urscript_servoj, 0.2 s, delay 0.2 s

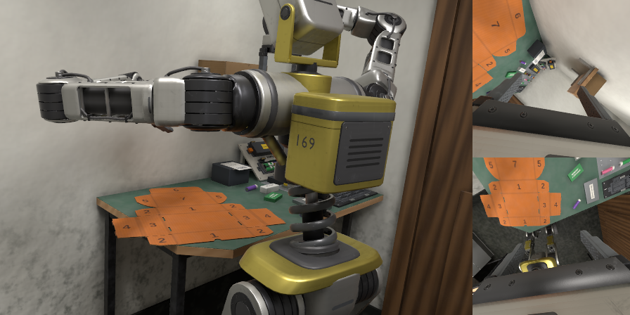R joints 152 43 -119 104 -45 98 -128, 352 -198 1244, 0 0 -100, 0 -100 0, 110. L joints 84 42 -81 92 -80 29 -84, 589 40 1117, 50 -77 -40, 51 -11 85, 110. Torso joints 447. Base. Camera -542 572 1257, 79 -57 -21, -57 -82 8
servoj([2.6564, 0.7498, -2.0831, 1.8082, -0.7872, 1.7076, -2.2340]) # right
rq_move(0) # right
servoj([1.4587, 0.7300, -1.4140, 1.6030, -1.3961, 0.5110, -1.4687]) # left
rq_move(0) # left
set_torso([0.447])
set_base([0.000, 0.000, 0.0000])

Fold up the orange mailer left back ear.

servoj([2.6563, 0.7499, -2.0833, 1.8097, -0.7874, 1.7065, -2.2331]) # right
servoj([1.4645, 0.6618, -1.4528, 1.5022, -1.4876, 0.9028, -1.8793]) # left
set_base([0.000, 0.000, -0.0003])
